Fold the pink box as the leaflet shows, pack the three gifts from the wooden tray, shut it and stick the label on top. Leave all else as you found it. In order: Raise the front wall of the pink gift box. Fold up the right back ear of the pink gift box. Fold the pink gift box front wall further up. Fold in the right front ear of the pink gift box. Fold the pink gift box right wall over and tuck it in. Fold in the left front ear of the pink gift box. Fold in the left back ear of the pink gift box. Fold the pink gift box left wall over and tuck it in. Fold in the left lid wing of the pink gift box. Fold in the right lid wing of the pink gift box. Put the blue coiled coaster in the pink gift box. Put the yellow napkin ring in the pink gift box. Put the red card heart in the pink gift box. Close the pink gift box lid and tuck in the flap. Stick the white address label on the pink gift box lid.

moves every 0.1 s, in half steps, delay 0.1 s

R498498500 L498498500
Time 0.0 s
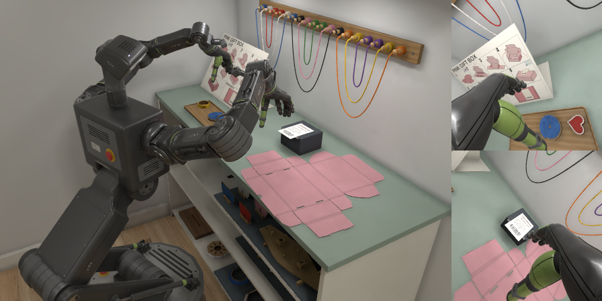C531 R538650554500600500566500575096t515488623i521606624m504606625r487607622l472604602e501619464 L496646648500600499434499425096t515512623i521394624m504394625r487393622l472396602e411623654

R498494500 L498496500
R498486502e500490500 L498488500e500490500
R498478502e500480500 L496476502e500478500
R496468500e500470498 L496466502e500468500
R496460500e500464498 L498460502e502462500
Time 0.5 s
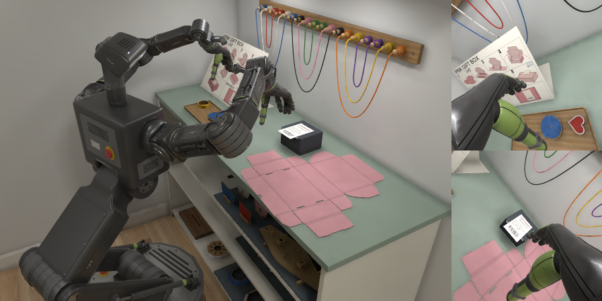C531 R538647554500600500566500575096t515488623i521606624m504606625r487607622l472604602e501616465 L496642648500600499434499425096t515512623i521394624m504394625r487393622l472396602e411621654

R498450502e500456500 L498452500e502454498
R498446502e500454502 L498448500e502452496
R498448500e500456502 L498448500e502454496
R498454500e500460500 L496454500e502458498
R498456500e500460500 L496456500e500458500
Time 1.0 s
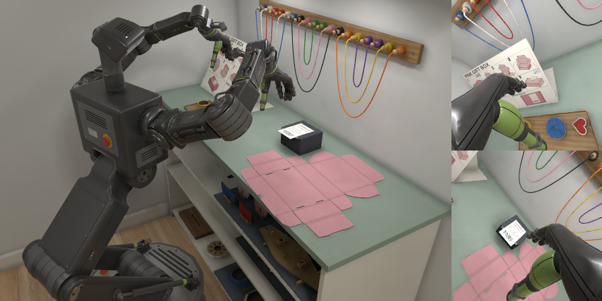C531 R538633554500600500566500575096t515488623i521606624m504606625r487607622l472604602e501604465 L496629648500600499434499425096t515512623i521394624m504394625r487393622l472396602e412609653

R496456500e500460500 L498458500e500458500
R496458500e500460498 L498460500e500460500
R498458500e500462498 L496458500e500460500
R498454502e500460500 L496454502e500458498
R496458502e500462500 L496458500e502460498
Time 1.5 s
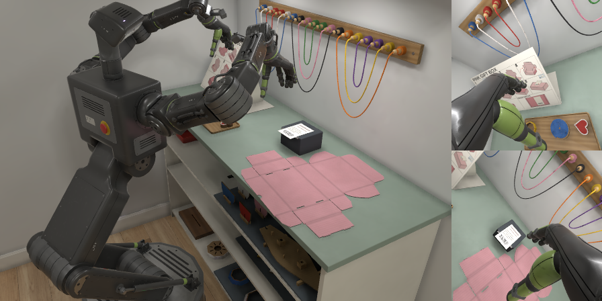C531 R538622554500600500566500575096t515488623i521606624m504606625r487607622l472604602e500593465 L496618648500600499434499425096t515512623i521394624m504394625r487393622l472396602e411598653

R496462500e500464498 L496462500e502462500
R498458500e502462498 L498460500e502460500
R498456500e502460498 L498456500e502458500
R496456500e500458498 L496456500e502456500
R496452500e500456500 L496452500e500454498
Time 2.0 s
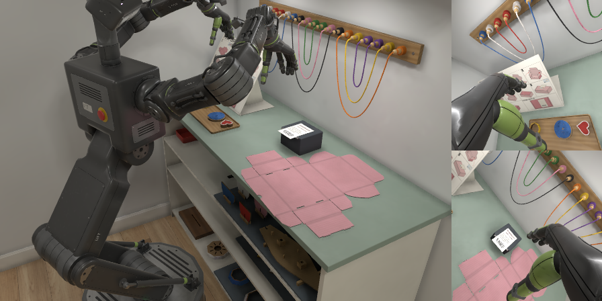C531 R538611554500600500566500575096t515488623i521606624m504606625r487607622l472604602e501582465 L496607648500600499434499425096t515512623i521394624m504394625r487393622l472396602e412586653

R496452500e500458500 L496452500e500456498
R496458500e500462500 L496458500e502460500
R496458500e500462500 L496460500e502460500
R496460500e502462500 L496460500e502462500
R496464500e502464498 L496464500e502464502
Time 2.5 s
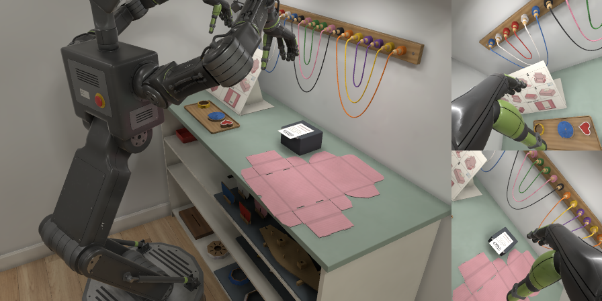C531 R538599554500600500566500575096t515488623i521606624m504606625r487607622l472604602e501570465 L496595648500600499434499425096t515512623i521394624m504394625r487393622l472396602e411575653

R496474500e502472498 L496474500e500470502
R496484500e502486498 L496486500e500484500
L496494500
R496496500
hold
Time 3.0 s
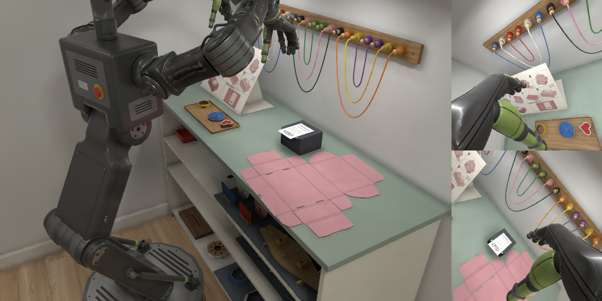C531 R538595554500600500566501575096t515488623i521606624m504606625r487607622l472604602e501564464 L496591648500600499434499425096t515512623i521394624m504394625r487393622l472396602e411569654

hold
hold
B499499499
B497494496
B494486492
B491477487
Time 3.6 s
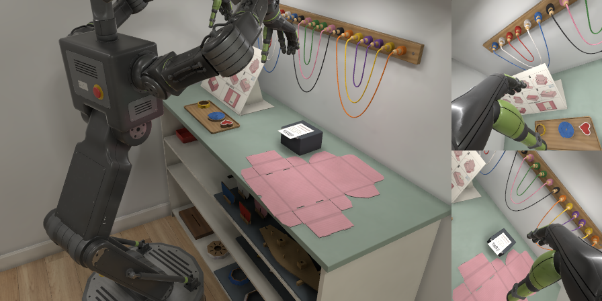C531 R538595553500600499566501575096t515488623i521606624m504606625r487607622l472604602e501564463 L497591647500600499434499425096t515512623i521394624m504394625r487393622l472396602e412569653

B487470483
B484464479
B482459476
B479454472
B477450470
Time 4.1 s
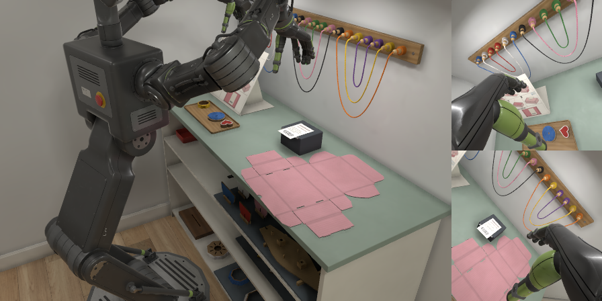C531 R546595526500600500571500570096t515488623i521606624m504606625r487607622l472604602e502564440 L511591623500600499429499430096t515512623i521394624m504394625r487393622l472396602e427568635

B476447469
B475445468
L498498500 B475444466
B475445467
B475446468
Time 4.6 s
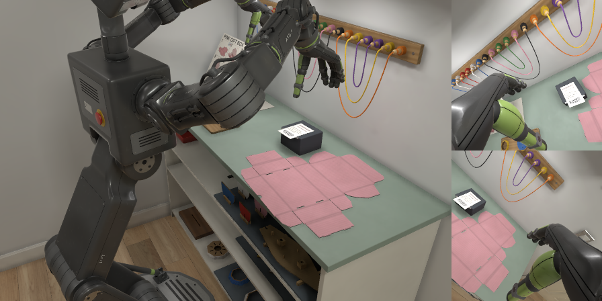C531 R555595480500600500579500561096t515488623i521606624m504606625r487607622l472604602e501564399 L532591580499600499421499439096t515512623i521394624m504394625r487393622l472396602e450568603

B477449470
B479452471
B481458475
B483463478
B486469481
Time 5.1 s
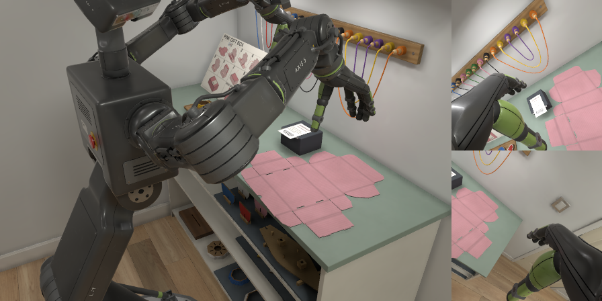C531 R558595433500600500586500551096t515488623i521606624m504606625r487607622l472604602e494564357 L547591535499600500414499449096t515512623i521394624m504394625r487393622l472396602e469569565

B490476485
B493483490
B496490495
hold
hold
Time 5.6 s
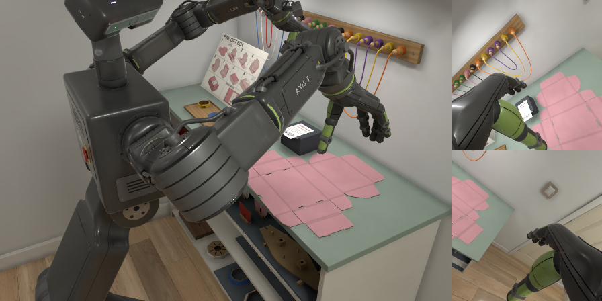C531 R557595417500600500588500548096t515488623i521606624m504606625r487607622l472604602e491563346 L551591519499600500412499453096t515512623i521394624m504394625r487393622l472396602e473569555

hold
hold
hold
L496498496
R498498500
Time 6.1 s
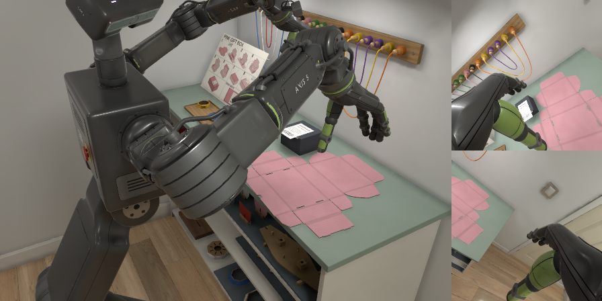C531 R557595417500600500588501548096t515488623i521606624m504606625r487607622l472604602e491564346 L551591520499600499412499453096t515512623i521394624m504394625r487393622l472396602e473569555

R502500502
R508504501502500498500
R516508496502502496500e517528492
R523512490504502496500e523540490
R529518489504502496500e527544492
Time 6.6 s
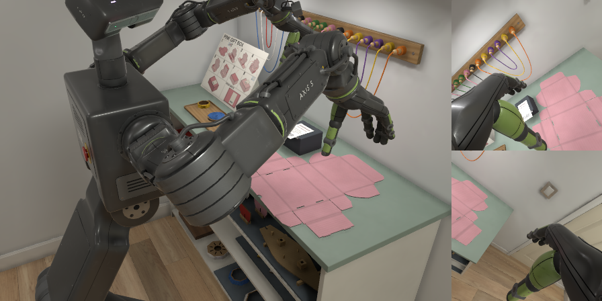C531 R560596417501600501588499547096t515488623i521606624m504606625r487607622l472604602e493567345 L551591520499600499412499453096t515512623i521394624m504394625r487393622l472396602e473569555

R535524491505502494500e527548492
R539530492507502495500e533558495
R543536494507502495500e533566495
R546542498507504495500e538572502
R550550503507504495500e542582506
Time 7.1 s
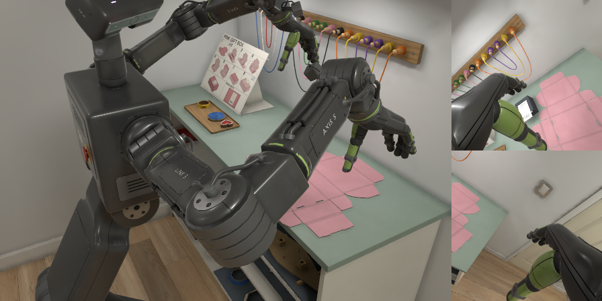C531 R571604414505600507589493545096t515488623i521606624m504606625r487607622l472604602e501581344 L551591520499600499412499453096t515512623i521394624m504394625r487393622l472396602e473569555

R552558507507504495500e541588512
R553564513505504494500e542590518
R550570523505504494500e540594528
R547572535505504494500e541594538 L496496502
R542578544502504496500e540594548
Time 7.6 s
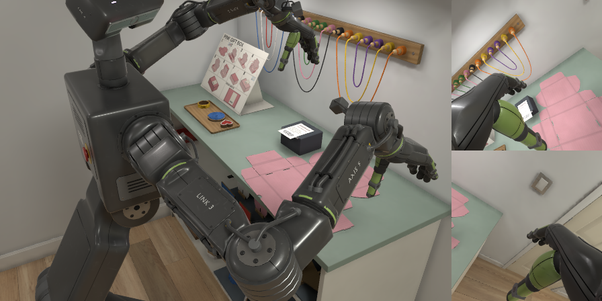C531 R586621417509599513590486541096t515488623i521606624m504606625r487607622l472604602e512605348 L551591520499600499412499453096t515512623i521394624m504394625r487393622l472396602e473569555

R539576554502504496500e537594558
R535578560502504498500e532592565
R528580563500504502500e529586573
R522580564497504508500e528580583
R516578568497506514500e526570589
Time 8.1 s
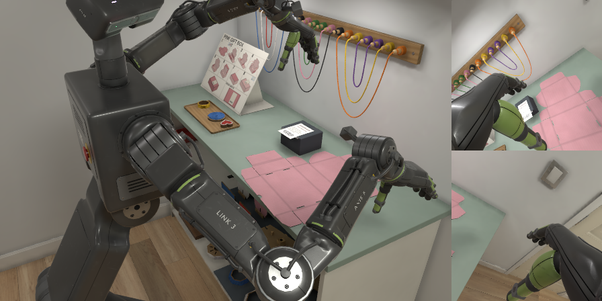C531 R597646434509599514592486537096t515488623i521606624m504606625r487607622l472604602e523634370 L551591520499600499412499453096t515512623i521394624m504394625r487393622l472396602e473569555

R505578571494506518500e521560592
R497572576492504517500e517552596
R490566581490502517500e515542596
R482556583491498515500e511532593
R476548582491498515500e505526591
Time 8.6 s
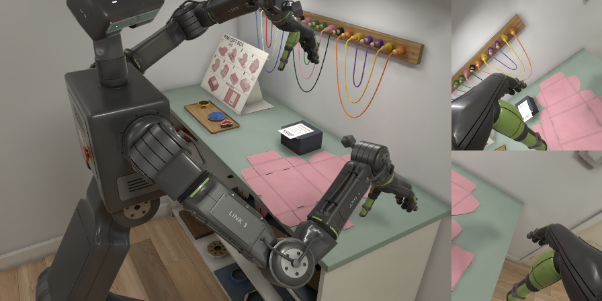C531 R597667454493599507594504534096t515488623i521606624m504606625r487607622l472604602e527648396 L551591520499600499412499453096t515512623i521394624m504394625r487393622l472396602e473568555

R472540580489496513500e504518587
R469532577489496511500e502514581
R467524569489496509500e499508574
R470516559489496507500e498504564
R471512553491496507500e497500556
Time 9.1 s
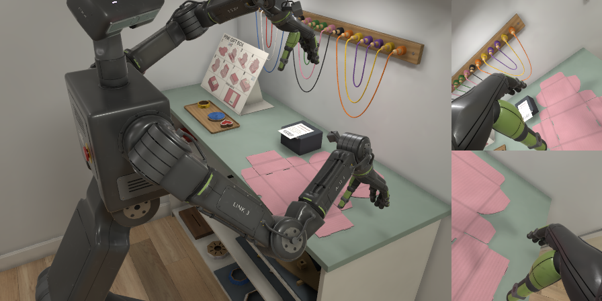C531 R590676473482598498591517536096t515488623i521606624m504606625r487607622l472604602e527651413 L551591520499600499412499453096t515512623i521394624m504394625r487393622l472396602e473568555

R474508544493496505500e496500546
R481502534496496504500e497498536
R486502523496498502500e498500526
R491500513
hold
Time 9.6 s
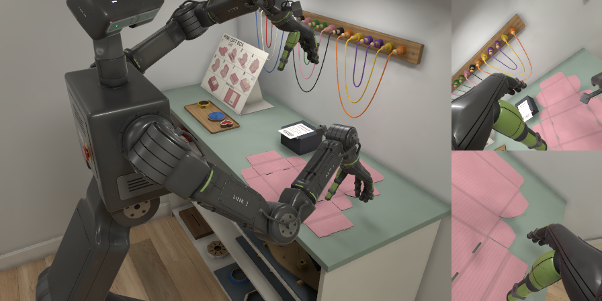C531 R584679484478597491589524538096t515488623i521606624m504606625r487607622l472604602e526651424 L551591520499600499412499453096t515512623i521394624m504394625r487393622l472396602e473568555

R496498500500498500500
hold
R498498500
hold
Rr500499500
Ri501500500m501500500r500480501l501492504
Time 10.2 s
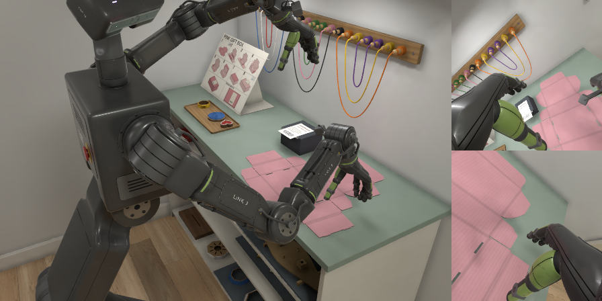C531 R583679484478597490589524539096t515488623i521606624m504606625r487607622l472604602e525651425 L551591520499600499412499453096t515512623i521394624m504394625r487393622l472396602e473568555

Ri502500500m502500500r501448487l503463506
Ri502500500r502437457l507439486
Rr502458447l506447460
Rr502486461l505473456
Rr501499487l501496474
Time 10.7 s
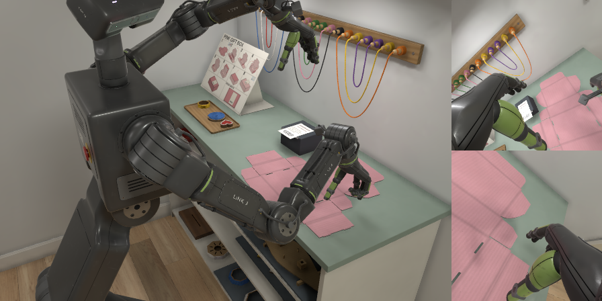C531 R583679484478597490589524539096t515488623i523606624m506606625r489540576l479539579e525651425 L551591520499600499412499453096t515512623i521394624m504394625r487393622l472396602e473568555

Rr500500498l500500491
Rr500500498
Rl500500498 L498502498498500500500
Rl500500498 L499508490492502501500
Rr500500498 L500516480484504502500
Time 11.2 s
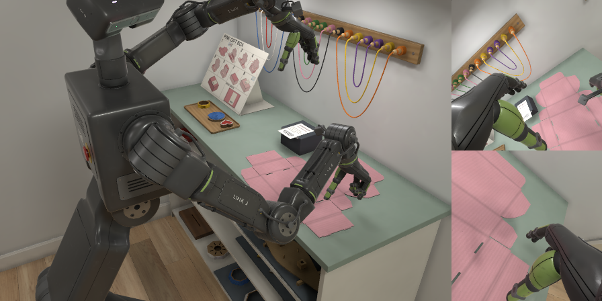C531 R583679484478597490589524539096t515488623i523606624m506606625r490540568l479538562e525651425 L551591519499600498412498453096t515512623i521394624m504394625r487393622l472396602e473569555

Rl500500498 L499524468476506502500e505520507
L498532458468506503500e505528511
Rl500501499 L497536445459506506500e505532511
L494538435449506509500e509544511
L491534427441504510500e507554515
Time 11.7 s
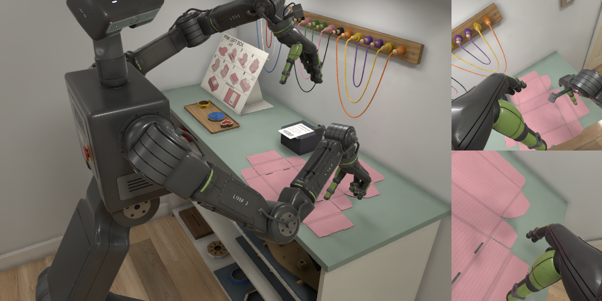C531 R583679484478597490589524539096t515488623i523606624m506606625r490540566l478539560e525651425 L551600507495595469410482461096t515512623i521394624m504394625r487393622l472396602e475575557

L487528420432500514500e505556515
L482516416424498519500e503560514
L480502418415494524500e500568516
L481486428409490530500e497576516
L485470442402484537500e493586513
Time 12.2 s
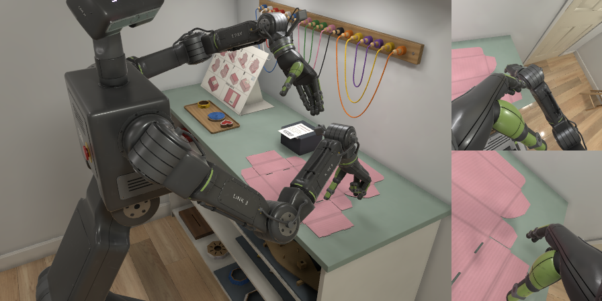C531 R583679484478597490589524539096t515488623i523606624m506606625r490540566l478539560e525651424 L548603482484550415417447484096t515512623i521394624m504394625r487393622l472396602e476590561

L493458463397480545500e489590511
L505446488395478552500e483588508
L520450520392474560500e475592508
L533462551389472568500e469594505
L546482583388470576500e462596502
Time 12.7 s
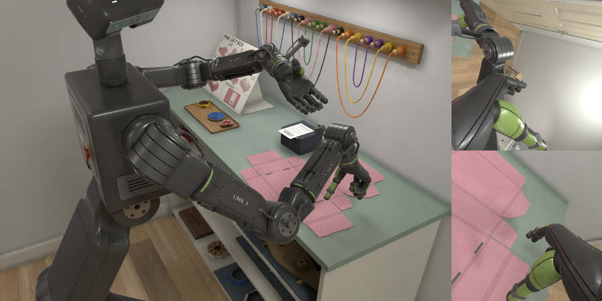C531 R583679484478597490589524539096t515488623i523606624m506606625r490540566l478539560e525651425 L551587479506452413447424538096t515512623i521394624m504394625r487393622l472396602e471613565

L556514608388470582500e456596498
L560552626387470586500e450592493
L557594638385470592500e443588491
L545632641387468594500
L528660631389468592500
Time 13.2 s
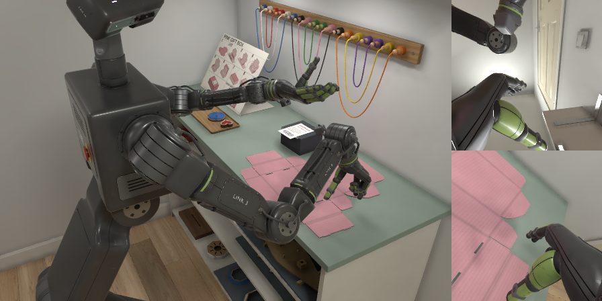C531 R583679484478597490589524539096t515488623i523606624m506606625r490540566l478539560e525651425 L569601515576435501474470592096t515512623i521394624m504394625r487393622l472396602e458638564

L507668615395468587500
L489658599402466577500
L474640586411462568500
L465620575418460561500
L458598566425458553500e482526482
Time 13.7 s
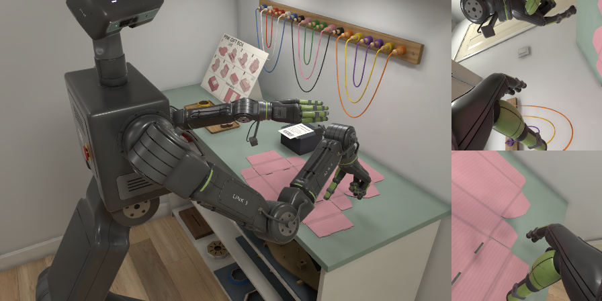C531 R583679484478597490589524539096t515488623i523606624m506606625r490540566l478539560e525651425 L566650548578536551438532572096t515512623i521394624m504394625r487393622l472396602e442655559

L452580560434456544500e487518487
L449566553438456538500
L447554547442456535500
L446544541447456531500
L446538535453456528500
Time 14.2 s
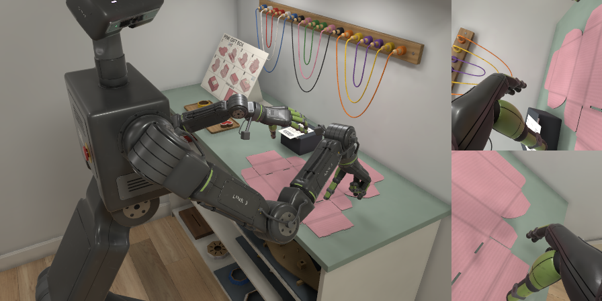C531 R583679484478597490589524539096t515488623i523606624m506606625r490540566l478539560e526651425 L552669560541582540409534524096t515512623i521394624m504394625r487393622l472396602e439659556

L449532527457458526500e501506492
L450528521462462522500
L452522518468464519500
L457518512472468517500
L463514509476474516500
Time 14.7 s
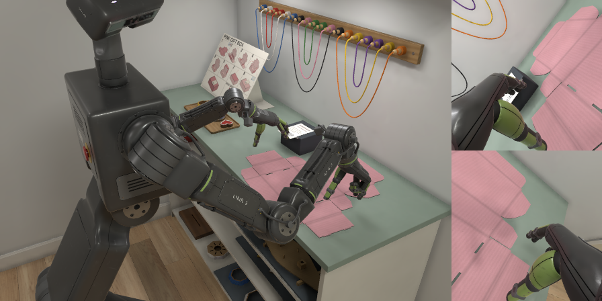C531 R583679484478597490589524539096t515488623i523606624m506606625r490540566l478539560e526651425 L537678566511598515403514479096t515512623i521394624m504394625r487393622l472396602e438662553

L469512507481478512500
L474508504485482511500
L480504502489488507500
L488502501496494504500
L494500499498496502500
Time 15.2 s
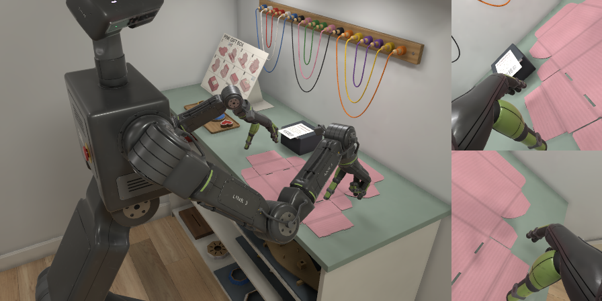C531 R583679484478597490589524539096t515488623i523606624m506606625r490540566l478539560e526651425 L530681566501600500408501461096t515512623i521394624m504394625r487393622l472396602e438663552

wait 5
L498496500
hold
L498496500
L498496498
hold
Lt501499500i500499500
Lt524485503i501491496m500495499r500499500
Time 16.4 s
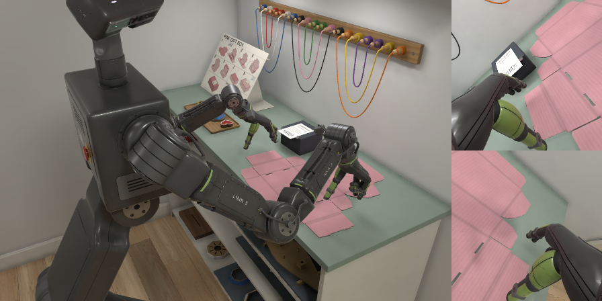C531 R583679484478597490589524539096t515488623i523606624m506606625r490540566l478539560e526651425 L529681566500600500408500460096t515512623i521394624m504394625r487393622l472396602e438663552

Lt552455494i503480490m500483497r499490497l499497498
Lt557427475i505465476m500470490r498479491l496495496
Lt529412457i505469475m500463481r496475486l491488490
Lt494427458i503483484m500476486r496475482l489482483
Lt480457474i501495494m501488490r497484486
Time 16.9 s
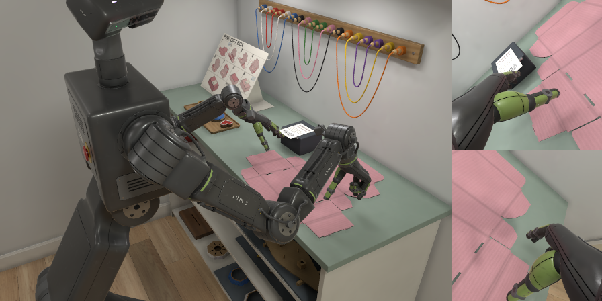C531 R583679484478597490589524539096t515488623i523606624m506606625r490540566l478539560e526651425 L529681566500600500408500460064t580442601i526363604m504363616r485373613l468392600e438663551

Lt484483491m501494494r499495495l497495495
Lt492497501i501505506m500510507r500505504l499498498
Lt492507510i502514513m500562520r502534519l501514511
Lt486515515i502527520m500603493r505584507l508554515
Lt479519514m501591450r507596464l516580487
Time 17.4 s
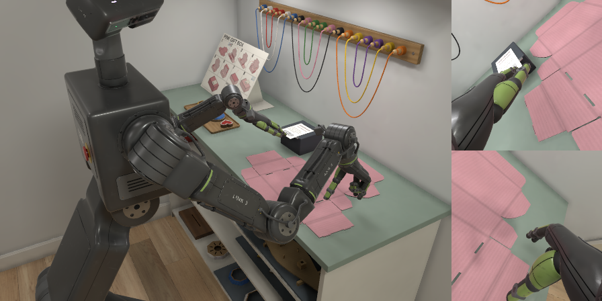C531 R583679484478597490589524539096t515488623i523606624m506606625r490540566l478539560e526651425 L529681566500600500408500460010t555403583i528367608m505390625r484381616l462388596e438663551

Lt481516510i500517509m499547444r505563440l515565455
Lt487508504i500509504r502519451l511527453
Lt495503500l503503477
Lt499502499m500499494
R498508496t500508501i501489501m500492500 L504508502t500501500r500500498l501500498
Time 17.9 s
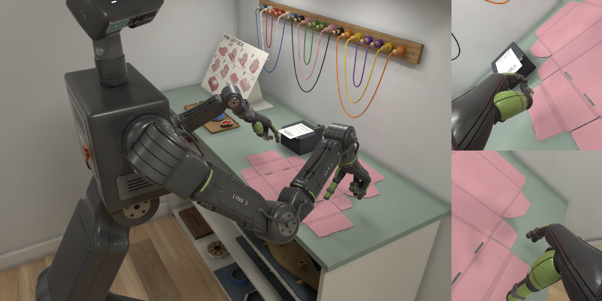C531 R583679484478597490589524539096t515488623i523606624m506606625r490540566l478539560e526651425 L529681566500600500408500460000t533421595i529390621m505461569r490463560l478464558e438663551

R499540492500502500500t500512501i501485501m500488500 L523540510502502500500t500501500
R499566488t500513501i500487500m500488500 L539566514l501500498
R501566490t500512500i500490500m500488500 L541568514
R501552494t500506500i500495500m500494500 L531558511
R498536498t500506500i500496500m500495500 L516542505l500499499
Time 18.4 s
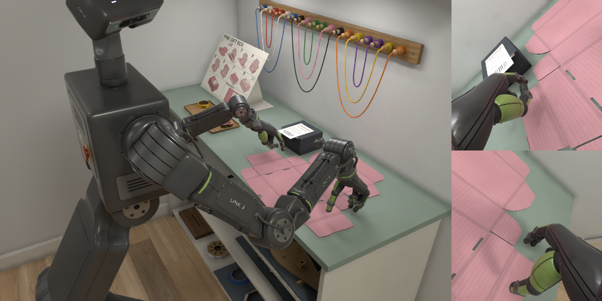C531 R584691482477597490589525538073t515502624i524589625m506592625r490540566l478539560e523655423 L536693569499600500408500461000t533422594i529390621m505460564r490463559l479464556e441663550

R494524497m501500500 L504524502
R490524497t500509500i500497500m501498500r500501499l501500499 L498516500
R492524497t500501500i500501501m501499501r500501500l501500500
Rm501498501
Ri500502501r500500501
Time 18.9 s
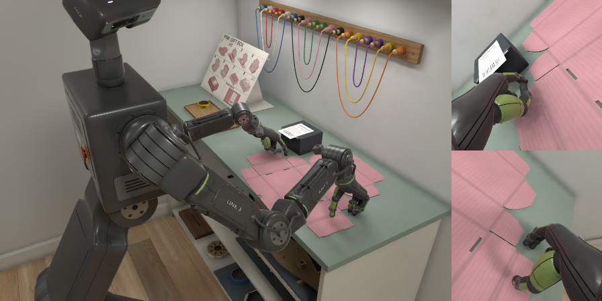C531 R584693483481598492590521538059t515511624i524584625m506586624r490540565l479539559e521656422 L538698570502600501408502461000t533422594i529390621m505460564r490463559l478463555e442663548

hold
Ri501503500
R492522495i501504500m500501501
R492516495 L498510500
R487512493i501505500 L490508497i499500501
R469510485 L471508487
R450508475 L452508477
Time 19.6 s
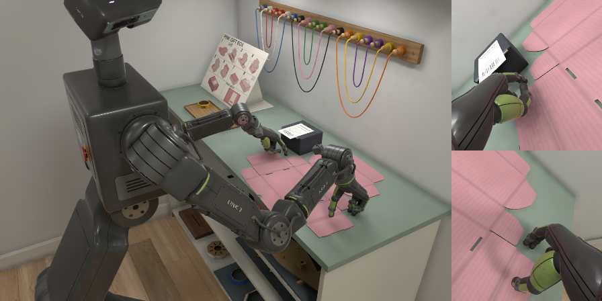C531 R584693482481598492590521538064t515508624i524587625m507587625r490540566l479539560e521656422 L538698570502600501408502461000t533422594i529387620m505460564r490463559l478463555e441664548

R439504470i500498501 L442508472i500504502
R437500468i500495501 L439508470i500506503
R445498471i499494501 L441510468i500508503
R454496474i499494501m500499500 L445512467i500510504
R466494481500496504500 L454512459497496506500i500511505
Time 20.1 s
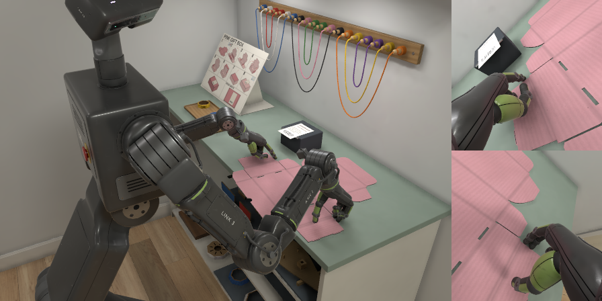C531 R570693475479597491590523538063t515508624i524587626m506586626r490540566l479539560e515662413 L524699562502600501408503461000t533422594i529382618m505460564r490463559l478463555e429668546

R475496486500490502500i500498500 L458512454497492506500
R483500488498488502500i500500499 L463514446497490506500i501513505
R489502491500490502500 L469512449497492506500i501516506
Rm500500499 L481512466497496508500i501517507
R496500498i500501500 Li502516506
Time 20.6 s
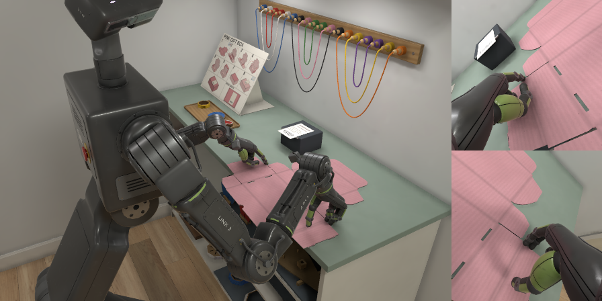C531 R565693471478597489586524545062t515508624i523585625m506585626r490540566l479539560e512664408 L516699552503600501411504454000t533422594i528382618m505460564r490463559l478463555e420673539

Li502517506
Li502518506
R502494500i501501500 L492506497i502519506
R514476499498502500500 L495484510497508512500i502520506
R524470500498504498500 L500472522495510514500i501520506
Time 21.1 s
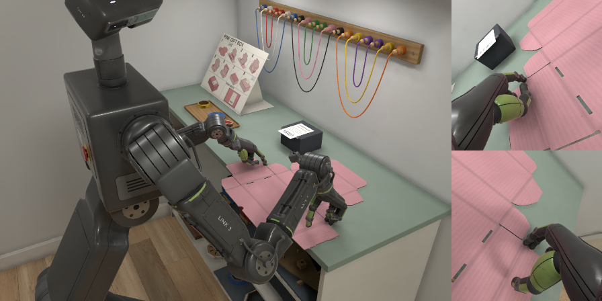C531 R565692471478597489586525545062t515508624i524586625m506585625r490540566l479539560e512664408 L516698552502600501411503454000t533422594i530388620m505460564r490463559l478463555e421673539

R518496502 L510494525i499516503
R506522501500502500500 L512516517i499501500
R500528498 L503528506500500504500i500490498
R500520500 L496534504i500490500
Ri499500500 L496534504i501482497
